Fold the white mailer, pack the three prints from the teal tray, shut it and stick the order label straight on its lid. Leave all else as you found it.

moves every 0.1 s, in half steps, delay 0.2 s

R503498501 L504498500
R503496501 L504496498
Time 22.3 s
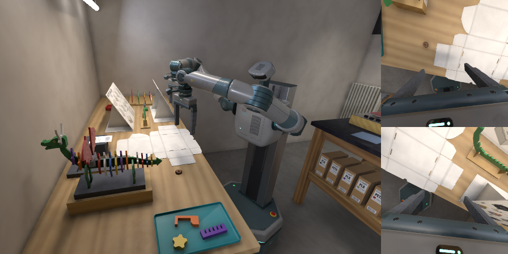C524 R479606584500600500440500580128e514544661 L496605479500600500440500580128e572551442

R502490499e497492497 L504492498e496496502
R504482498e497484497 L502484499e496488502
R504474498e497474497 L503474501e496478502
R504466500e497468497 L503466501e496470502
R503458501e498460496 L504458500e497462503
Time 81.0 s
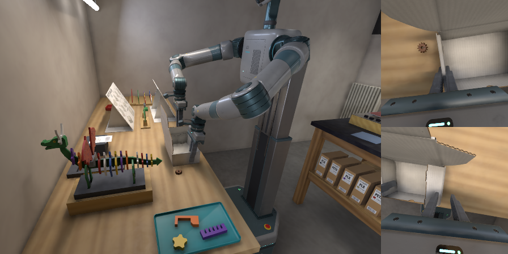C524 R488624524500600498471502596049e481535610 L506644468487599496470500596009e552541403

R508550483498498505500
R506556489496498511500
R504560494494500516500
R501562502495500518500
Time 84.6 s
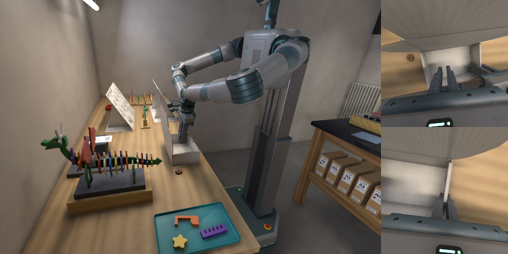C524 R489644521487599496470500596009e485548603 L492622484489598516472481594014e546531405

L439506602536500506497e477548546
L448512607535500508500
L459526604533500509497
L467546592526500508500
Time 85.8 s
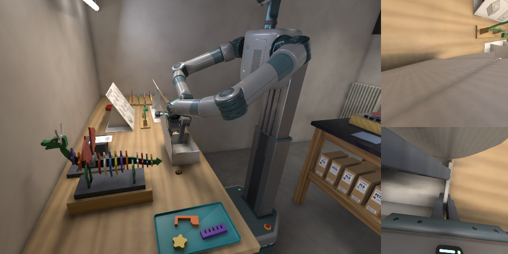C524 R489646522486599495471500596010e485549603 L474632516483582555476443579000e541552421

L502524504505498502500
hold
R503510501500498500516
hold
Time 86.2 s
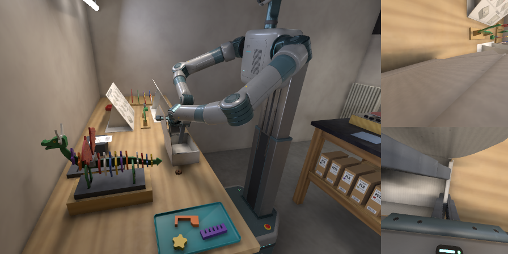C524 R489646522486599496471500596010e485549603 L474632516481577561477436573000e545555419

R503510501
hold
R511486504498500505500
R526466508494500516500
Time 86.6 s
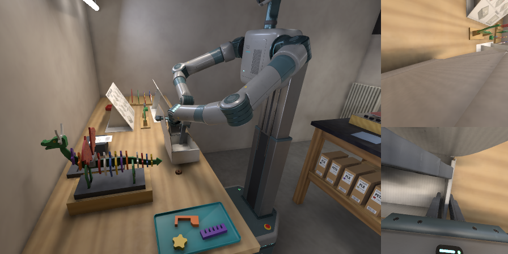C524 R489648522486599496470500595026e486550603 L474632516481576562477435573000e545555419

R532450512492500526500
R526446510491500528500
R516448506493500527500
R508452503492500526500
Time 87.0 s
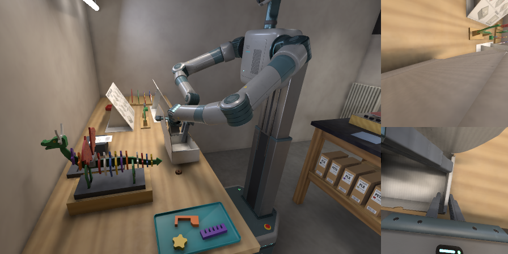C524 R493642523477597493470500595026e486550605 L474632517481576562477435573000e545555419

R503448501493500527500
R496438500491500533500
R485436496490500535500
R474444492489500534500
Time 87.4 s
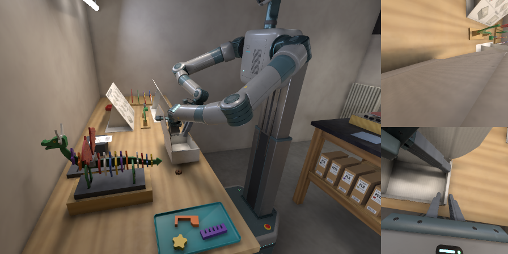C524 R495634523462592488470500595026e486550606 L474632517481576562477435572000e545555419

R472466491492500526495
R480488494
R490506498
R496522500499502503495
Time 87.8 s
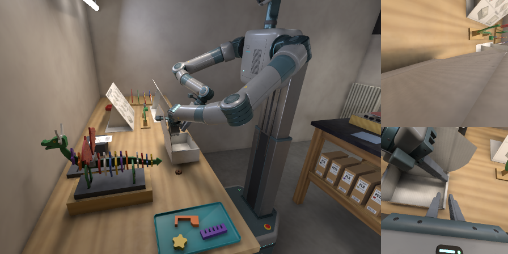C524 R491625522446583483470500595021e486549605 L474632517481576562477435572000e545555419

R501532502
R503538503500500500495
R506534504
R503528503500500500497
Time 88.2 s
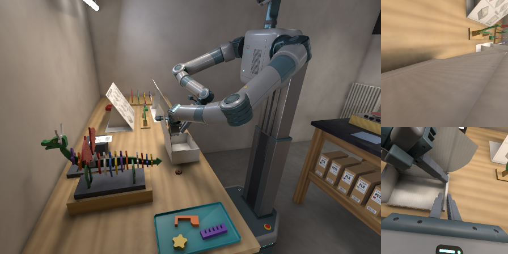C524 R490629522445582483471500596011e486551604 L474632517481576562477435572000e545555419

R504528505501500497500
R505530502500500496497
hold
hold
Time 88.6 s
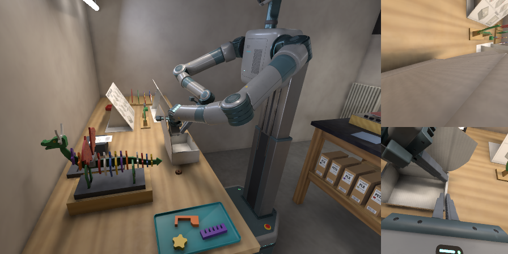C524 R490629522443580483471500596002e487553604 L474632516480576562477435573000e545555419

hold
R505530502501498493497
R504524500 L502518504
R501514502 L503506501
R501510502 L503502501
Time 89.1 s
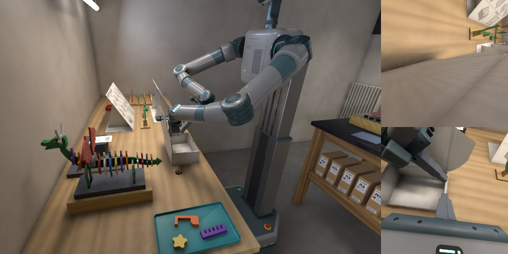C524 R491629522442580483471500596000e487553604 L474632516480576562477435573000e545555419

R501508502 L503500501
hold
hold
R502470510502500490500 L512472479490502498500
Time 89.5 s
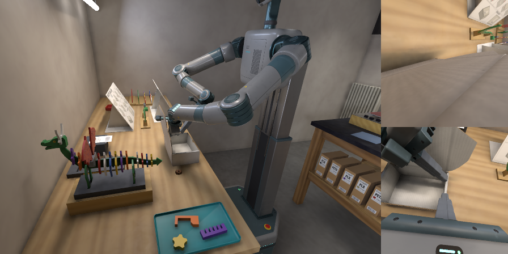C524 R490629522444581483470500596000e487552604 L474632516481577561477436573000e545555418

R504432523505504482510 L525444453485502496500
R506410541505510473507e472418539 L541434420474502492500
R510418555505516467509 L556446402466502489500
R508438560502526466500 L568462392462502489500e511420447
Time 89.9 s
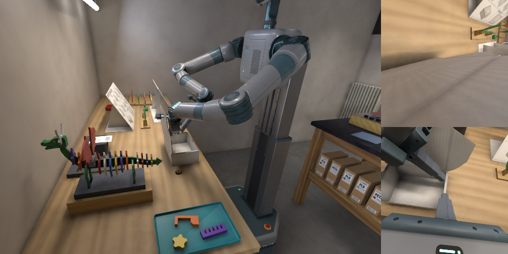C524 R490623524449585485471500596009e484545607 L475627511482580557476441577000e545548413

R503454560499534470507 L573468390461502487500
R499466555497540475500 L582472395465500490500
R496472554496542477506 L588476399471500489516
R495474553497544479500 L591480400476500491500
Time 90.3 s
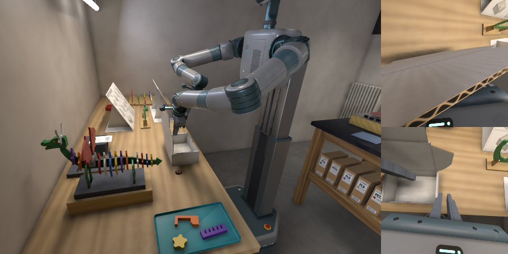C524 R491614532463592491484503599015e483538615 L485621496487590541474457586000e547538406

R495474553497544479505 L584482396481500493532e559460442
R495474553497542479500 L574488387482500495500e566462442
R495474553495542480506 L562494380484498494515e569464444
R495474553495542480500 L547498376484498494500
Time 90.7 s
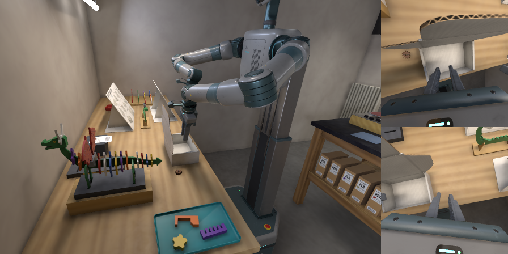C524 R490609541473596497509505599026e484534624 L499617479491596527472471592032e556530396

R495474553495544480506 L539500373486498493515
R494474553497544479500 L529500370487500495500
R493474552497542479506 L525502370487500495515
R495474551497542479500 L523504371488500497500e558476469
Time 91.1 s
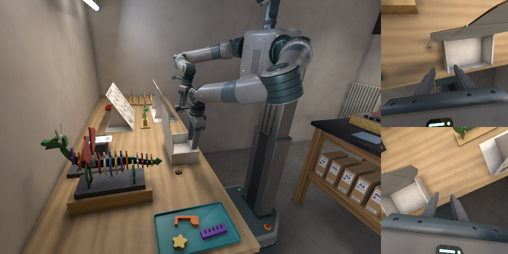C524 R489605550485599500534505594038e487531634 L507616459494598519470480593062e568524387

R496476550496540482500 L522504369489498496516
R497482537497530488500 L522504369489498496500
L522504369489498496507
L525506370490500498500
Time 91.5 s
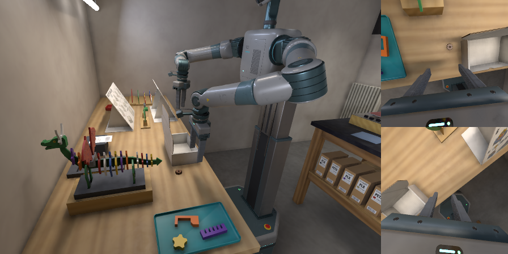C524 R487601558497600500556501583044e490528643 L511617436496599512470487594093e579521381

L526506368490500498500
L528506369492500497500e548488485
L531504370492498497500e541488488
L532502373492498497500e543490489
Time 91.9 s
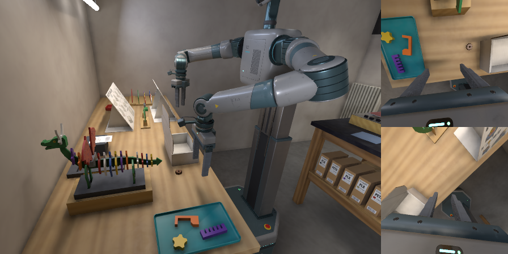C524 R487599561499600500562501578044e491528646 L515618414498600507469492595100e589519377

L535502374493498499500e540494491
L534504372493500499500e536496492
L533506371493500499500e532496494
L529504370e523498496
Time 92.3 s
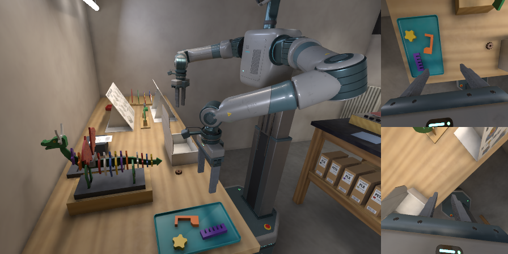C524 R487599561499600500562501578044e491527646 L520619392499600504468496595100e598517375

L526504378496500500500
L516502414
R502498504499500498500 L509500456
hold
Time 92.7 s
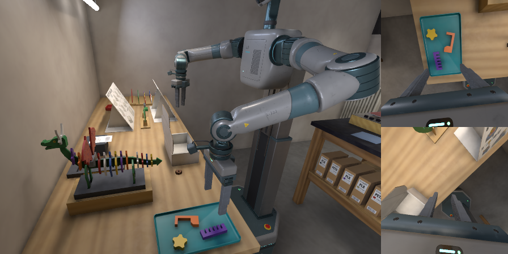C524 R487599561499600500562501578044e491528646 L525620370500600501468499595100e603516374

hold
R502500504500500500500
hold
hold
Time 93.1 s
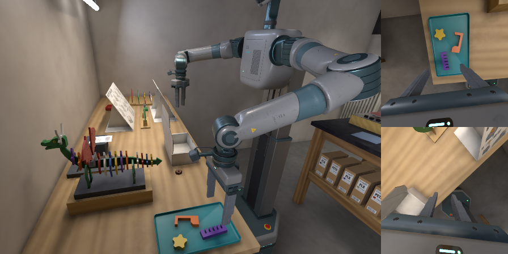C524 R487599561500600500562500578044e491528646 L526620365500600501469499595100e604517374

L502544504500500500469
L502590505500500500460
L503624507500500500468
L501626506e449556519
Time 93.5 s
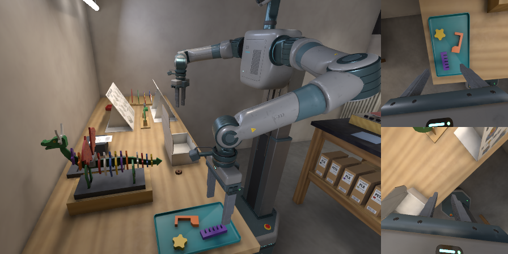C524 R487599561500600500562500578044e491528646 L526621365500600500468500595086e603517374

L500604504498500501500e454550519
L501580502
R503498503 L503546501
L503520503
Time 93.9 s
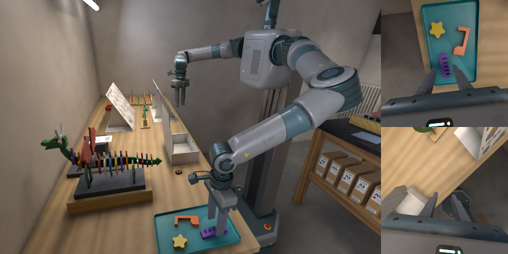C524 R487599561500600500562500578044e491528646 L526642365500600501469499595054e596526377

hold
hold
hold
L501498502500500500464
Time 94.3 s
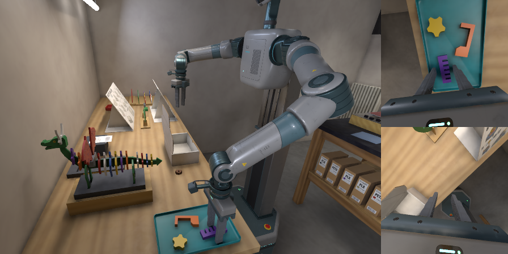C524 R487599561500600500562500578044e491528646 L526648365500600500468500595054e594529378

hold
hold
hold
hold
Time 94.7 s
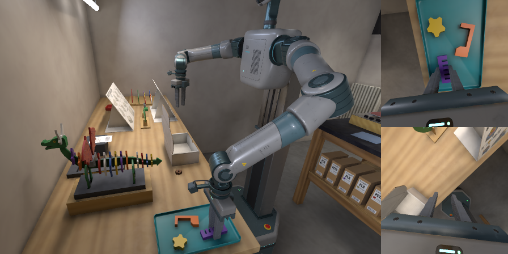C524 R487599561500600500562500578044e491528646 L526648365500600500468500595027e594530378

hold
L502452504
L499408507
L494382529
L490392560
L481424594e494470496
L473450615e477480502
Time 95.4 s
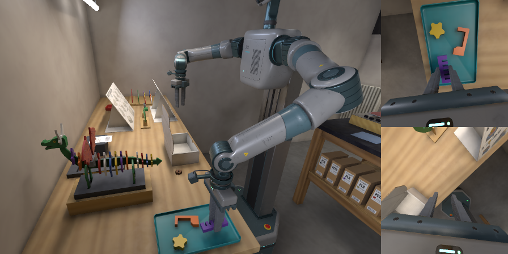C524 R487599560500600500562500578044e491528646 L526637366500600500468500595027e598524376

L467472631e459494507
L467480636e452502511
L468484638e445504514
L468486638e436506518
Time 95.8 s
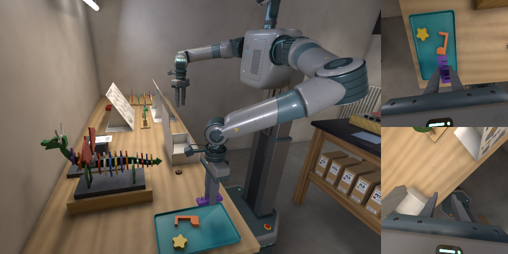C524 R487599561500600500562500578044e491528646 L522627383500600500468500595027e597520376

L470488637e425506523
L467488636e422510527
L467488636
L465488635
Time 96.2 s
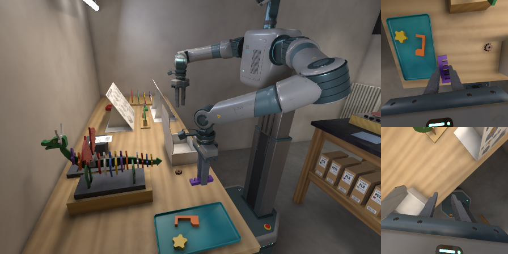C524 R487599561500600500562500578044e491528646 L516625406500600500468500595027e588520378

L465490635
L466488634e406514549
L465488637e404512555
L465486635e401512563
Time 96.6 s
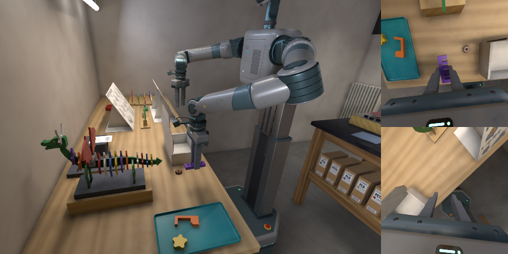C524 R487599561500600500562500578044e491528646 L509623428500600500468500595027e574523384

L465488635e403518568
L465486635e404516574
L466488634e405514581
L464488633
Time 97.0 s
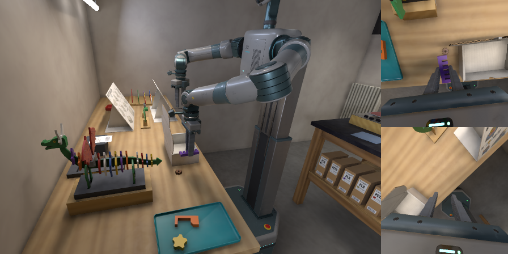C524 R487600561500600500562500578044e491528646 L502621454500600500468500595027e554525396

L464488633
L462488634
L464490633
L463496631e424512607
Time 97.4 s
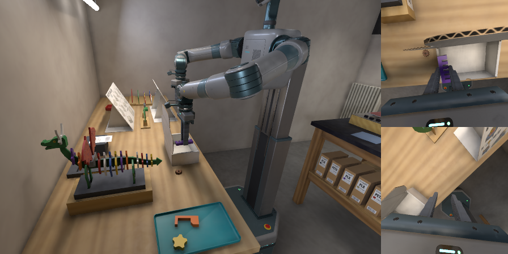C524 R487600561500600500562500578044e491528646 L496620473500600500468500595027e543527407

L463510627
L464530615
L474568584
L487600548
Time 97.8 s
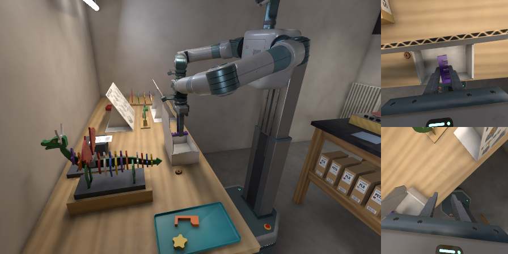C524 R487599561500600500562500578044e491528646 L490619496500600500468500595027e529529424

L497618517e504572542
L501616502e509566533
L503596497
L503572497
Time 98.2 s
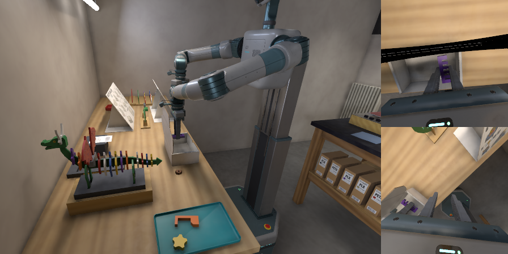C524 R487600561500600500562500578044e491528646 L486633507501600500468501595027e526539437

L504540498
hold
hold
L504500498
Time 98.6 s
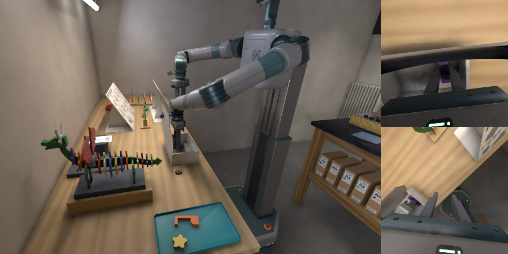C524 R487600561500600500562500578044e491528646 L486647507500600500468500595027e527547440

hold
hold
hold
hold
